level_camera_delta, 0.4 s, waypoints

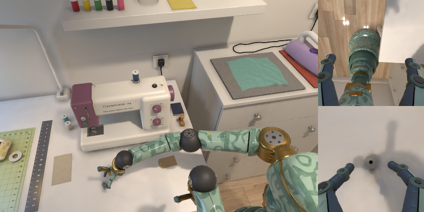R -215 890 406, -54 84 -10, -18 0 98, 42, tips 0 -27 96, 0 26 96. L 109 701 246, 0 100 0, -19 0 98, 83, tips 0 50 96, 0 -49 97. Camera 922, 0 73 68, 100 0 0

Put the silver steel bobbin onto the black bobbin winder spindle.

R495515499499500506458t500523495i500471491 L500500500500500500500
